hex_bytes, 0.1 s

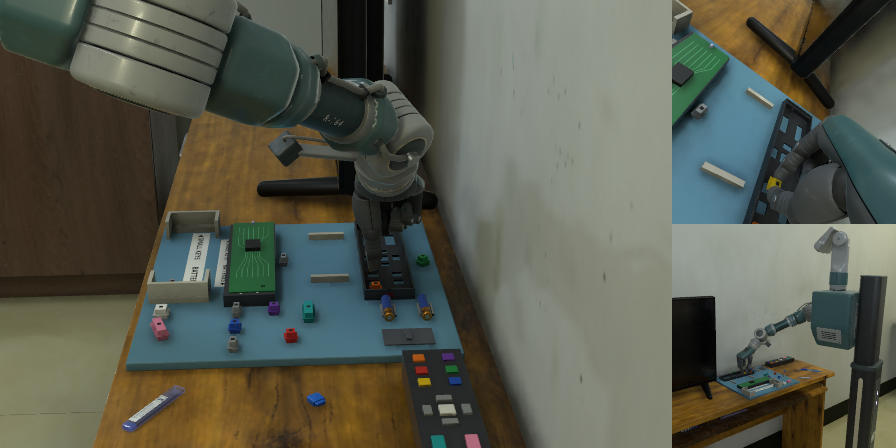R 40 480 1031, 3 100 5, 5 -5 100, 0, tips 15 36 124, 16 57 125, 7 44 67, -10 41 60, -21 40 54. Base. Camera 516, 0 39 92, 100 1 0

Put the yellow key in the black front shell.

7FA7FB8198007F780EFFF800800800800800800800800800800800800800800800800800800
